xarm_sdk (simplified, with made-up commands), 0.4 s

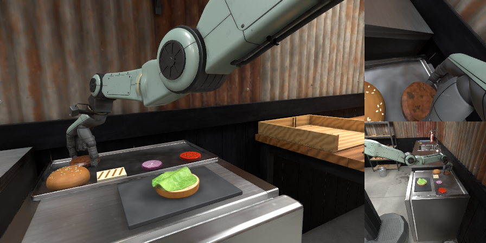R 857 254 22, 0 0 -100, 88 48 0, 55, tips 19 5 149, 19 106 150, 8 52 84, -14 49 75. Camera 140 284 240, 86 -49 -16, -50 -86 -4
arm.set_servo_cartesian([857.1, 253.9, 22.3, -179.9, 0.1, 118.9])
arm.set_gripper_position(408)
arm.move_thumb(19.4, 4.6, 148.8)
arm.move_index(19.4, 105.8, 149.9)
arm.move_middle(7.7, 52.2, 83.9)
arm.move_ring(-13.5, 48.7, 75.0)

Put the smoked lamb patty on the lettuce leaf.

arm.set_servo_cartesian([857.1, 253.9, 28.8, -179.7, 0.1, 118.9])
arm.set_gripper_position(294)
arm.move_thumb(19.5, 19.0, 148.8)
arm.move_index(20.4, 89.8, 149.8)
arm.move_middle(8.3, 52.2, 78.1)
arm.move_ring(-13.5, 49.8, 70.0)
